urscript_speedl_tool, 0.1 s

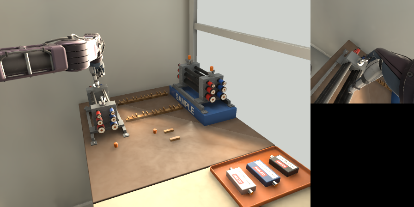R -290 370 987, 5 98 -21, -28 21 94, 59, tips 13 -10 103, 9 86 104, 5 36 62, -8 34 55, -18 32 50. Base. Camera 529, -3 44 90, 100 7 0

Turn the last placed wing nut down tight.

speedl(in_tool([0.001, -0.014, -0.081, 0.00, 0.00, 0.00]), a=5)
rq_move(86)
set_thumb([0.000, 0.000, 0.000])
set_index([-0.005, -0.010, -0.008])
set_middle([0.000, 0.000, 0.000])
set_ring([0.000, 0.000, 0.000])
set_little([0.000, 0.000, 0.000])
set_base([0.000, 0.000, 0.00])
